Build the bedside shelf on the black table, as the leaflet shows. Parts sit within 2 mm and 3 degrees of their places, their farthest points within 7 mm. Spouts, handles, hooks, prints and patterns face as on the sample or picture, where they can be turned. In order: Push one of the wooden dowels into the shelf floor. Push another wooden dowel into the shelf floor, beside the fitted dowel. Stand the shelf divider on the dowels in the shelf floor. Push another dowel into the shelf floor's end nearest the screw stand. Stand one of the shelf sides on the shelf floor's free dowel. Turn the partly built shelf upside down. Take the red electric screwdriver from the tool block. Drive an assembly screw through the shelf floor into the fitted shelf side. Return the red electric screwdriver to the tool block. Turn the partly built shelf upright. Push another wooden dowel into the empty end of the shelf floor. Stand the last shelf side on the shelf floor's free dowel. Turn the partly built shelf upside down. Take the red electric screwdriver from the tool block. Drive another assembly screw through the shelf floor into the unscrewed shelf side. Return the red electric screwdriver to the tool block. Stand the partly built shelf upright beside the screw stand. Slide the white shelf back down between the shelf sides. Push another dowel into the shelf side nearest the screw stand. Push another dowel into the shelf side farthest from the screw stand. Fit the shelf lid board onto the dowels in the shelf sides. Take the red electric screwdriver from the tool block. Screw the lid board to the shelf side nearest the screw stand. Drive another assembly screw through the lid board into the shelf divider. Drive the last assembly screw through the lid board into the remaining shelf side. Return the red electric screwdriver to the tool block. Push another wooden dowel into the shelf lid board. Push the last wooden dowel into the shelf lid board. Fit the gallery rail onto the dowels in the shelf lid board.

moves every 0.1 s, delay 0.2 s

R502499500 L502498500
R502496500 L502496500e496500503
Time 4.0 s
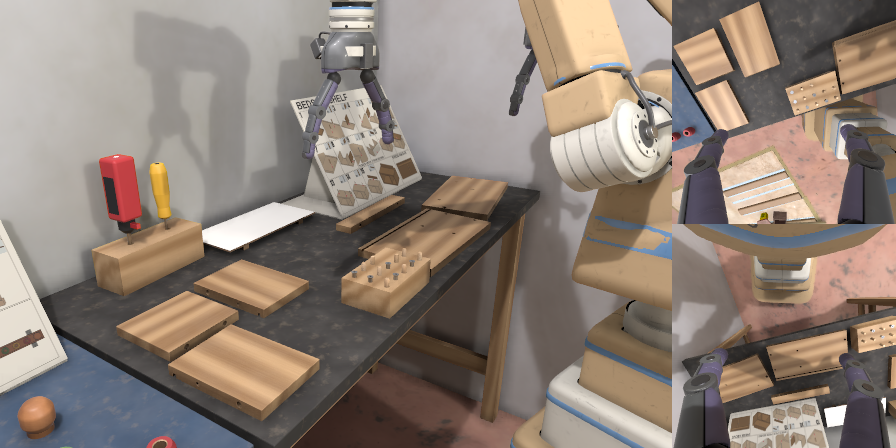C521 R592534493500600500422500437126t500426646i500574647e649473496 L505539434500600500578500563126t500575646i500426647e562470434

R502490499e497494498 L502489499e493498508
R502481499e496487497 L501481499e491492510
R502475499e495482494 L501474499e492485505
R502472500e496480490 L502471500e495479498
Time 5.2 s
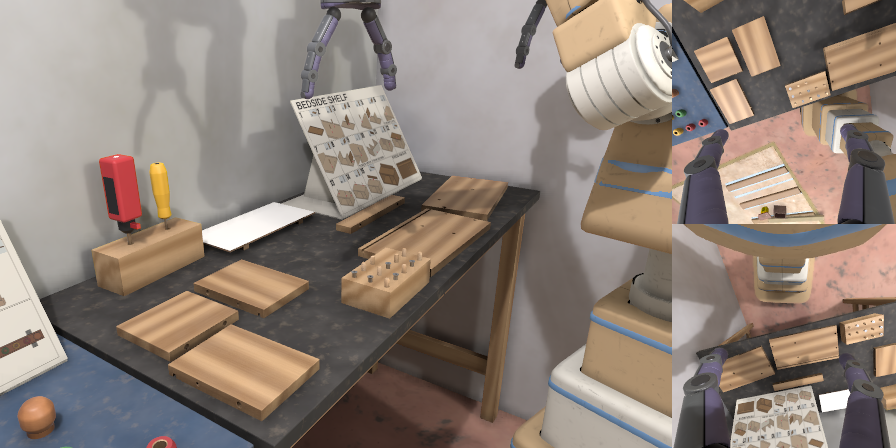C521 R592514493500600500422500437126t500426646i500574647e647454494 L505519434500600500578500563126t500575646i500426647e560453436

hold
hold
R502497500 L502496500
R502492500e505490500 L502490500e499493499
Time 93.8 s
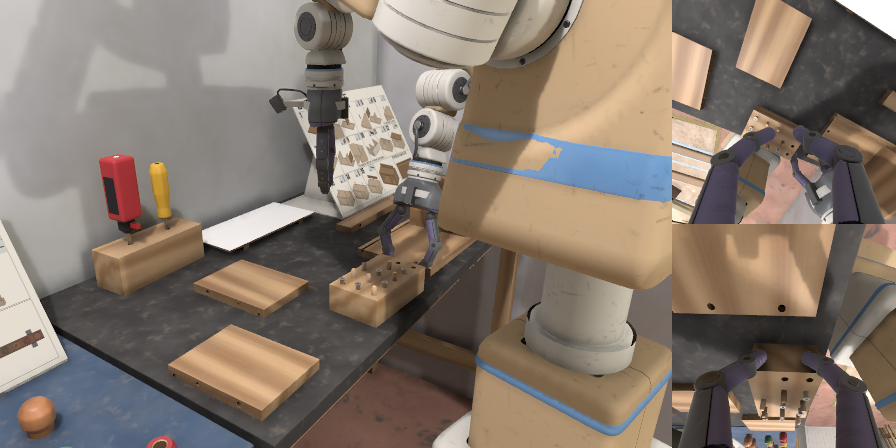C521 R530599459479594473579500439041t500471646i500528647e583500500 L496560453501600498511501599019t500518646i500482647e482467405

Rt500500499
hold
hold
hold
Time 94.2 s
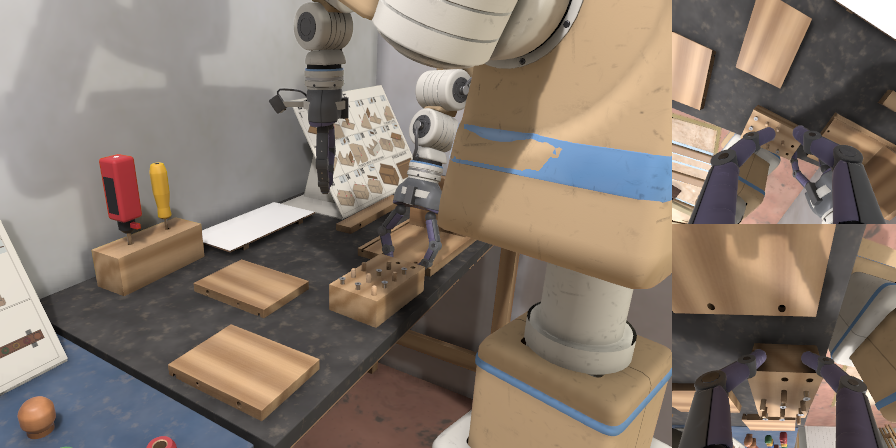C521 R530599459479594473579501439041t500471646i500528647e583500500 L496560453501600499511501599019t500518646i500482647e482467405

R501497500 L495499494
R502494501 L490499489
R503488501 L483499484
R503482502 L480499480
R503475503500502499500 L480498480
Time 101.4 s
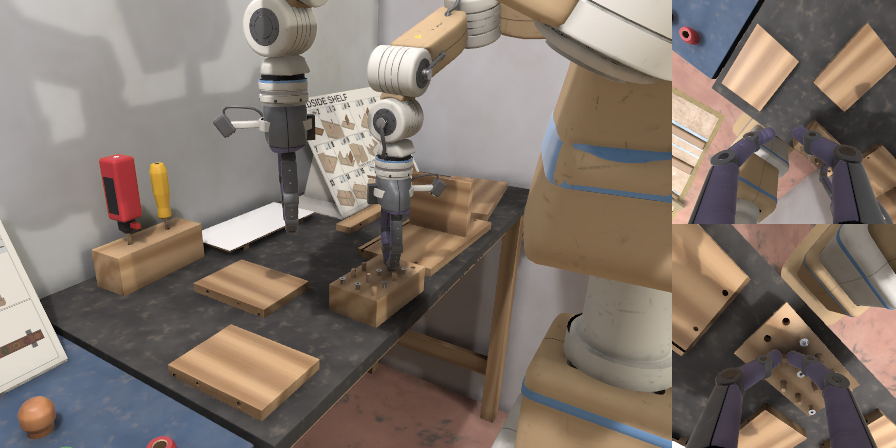C521 R522593448500600500513500401003t500491646i500510646e557495479 L484560411502600499485501599019t500518646i500482647e485465362

Rt500504499i500495499
hold
Ri500495498
Ri500494497
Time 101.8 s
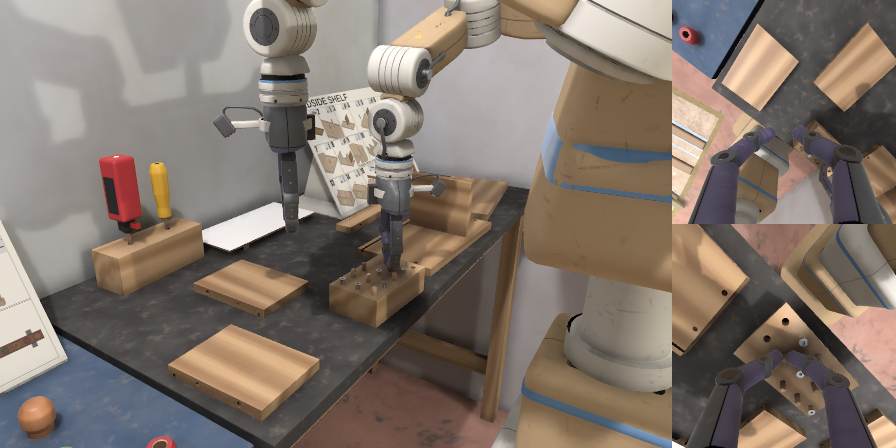C521 R522593448500600500513500401004t500490646i500511647e557495479 L484560411502600499485501599019t500518646i500482647e485465362

Rt500505498i500492497
hold
Rt500506497i500491496
Ri500492497
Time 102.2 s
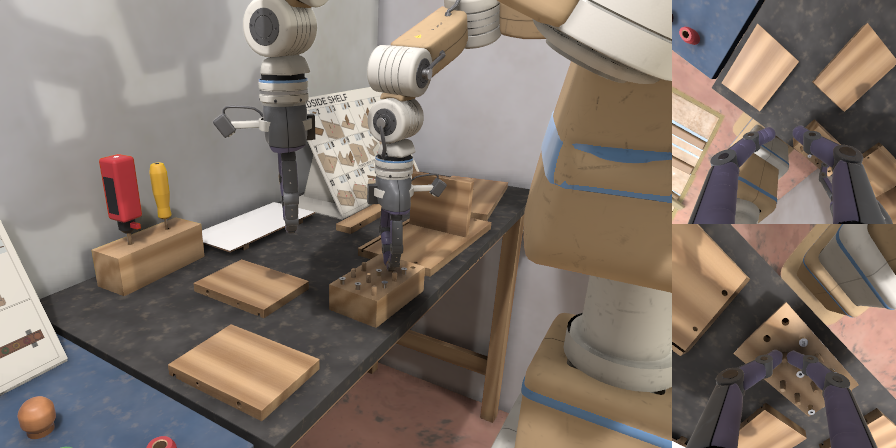C521 R522593448500600500513500401003t500491646i500511647e557495479 L484560411502600499485501599019t500518646i500482647e485465362

Rt500505498
Rt500503499i500495498
hold
hold
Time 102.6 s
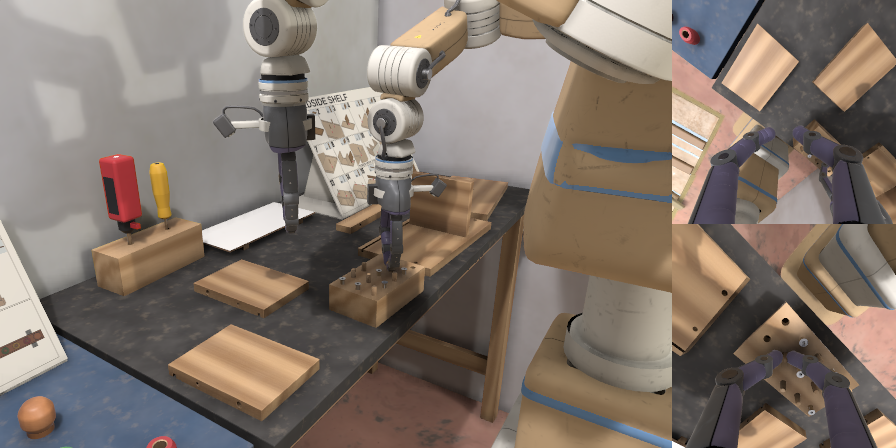C521 R522593448500600500513500401003t500491646i500510647e557495479 L484560411502600499485501599019t500518646i500482647e485465362

hold
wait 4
R501496500
R502493500
R502488501
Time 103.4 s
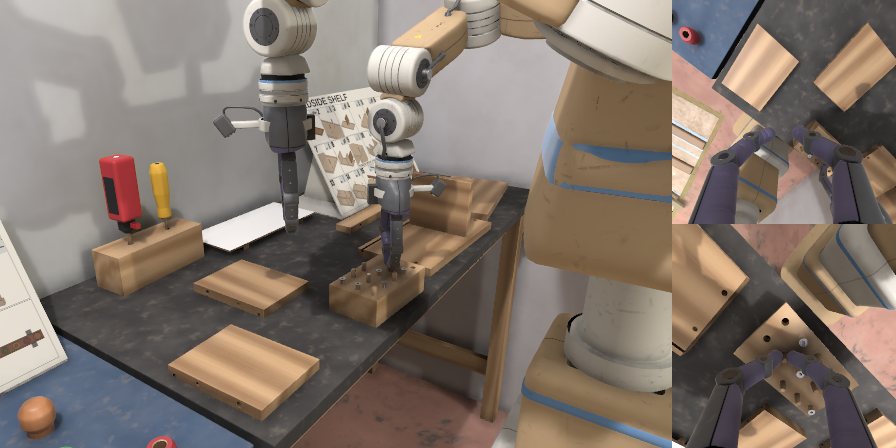C521 R522593448500600500513500401004t500490646i500511647e557495479 L484560411502600499485501599019t500518646i500482647e485465362

R504483504
R508479512
R513479520
R519486530
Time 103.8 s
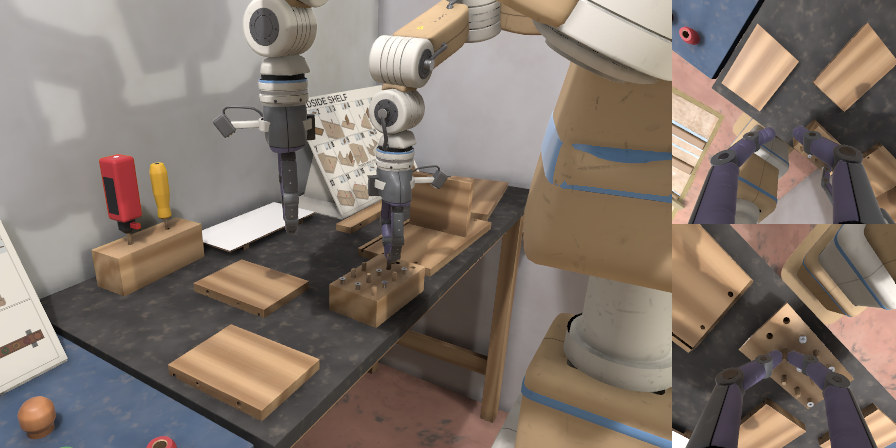C521 R523587449500600500513500401004t500490646i500511647e559491482 L484560411502600499485501599019t500518646i500482647e485465362

R522497537e523494531
R522510536e521502525
R520518530
R515520521
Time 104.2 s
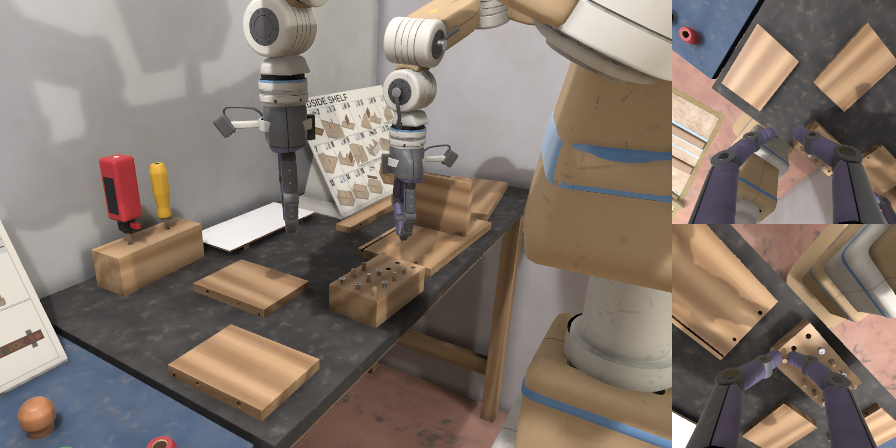C521 R530584463500600500513500401004t500490646i500511647e567488494 L484560411502600499485501599019t500518646i500482647e485465362

R510516512
R504510505
R502505501
hold
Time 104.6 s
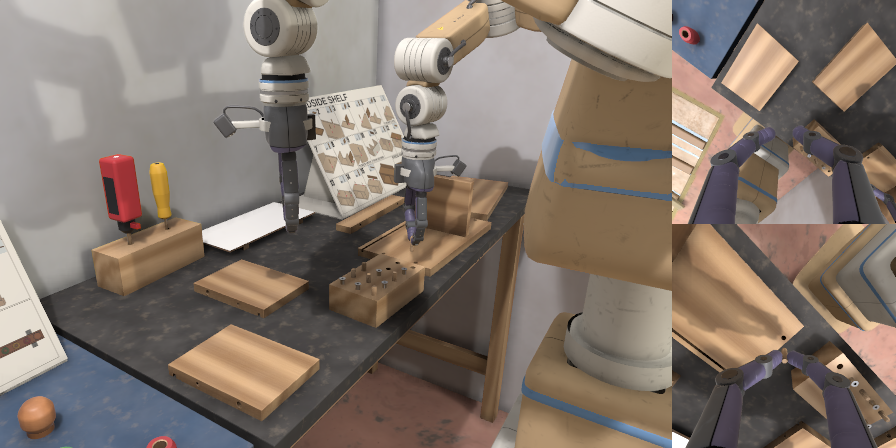C521 R536592471500600500513500401004t500490646i500511647e571492498 L485560411502600499485501599019t500518646i500482647e485465362

R501499499
hold
hold
hold
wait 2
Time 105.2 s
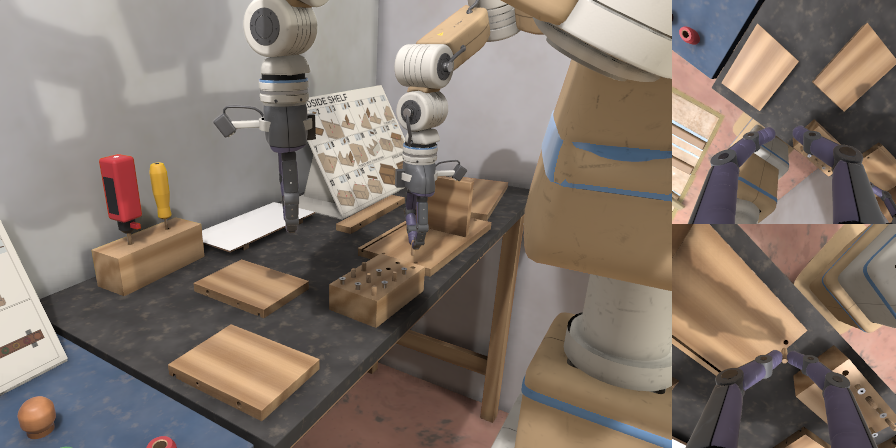C521 R536593471500600500513500401004t500490646i500511647e571493498 L484560411502600499485501599019t500518646i500482647e485465362

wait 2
R501499499
R502501499501500499500
R503502498
R503503498502500499500
R503504498502500498500
R503505498
R502505498
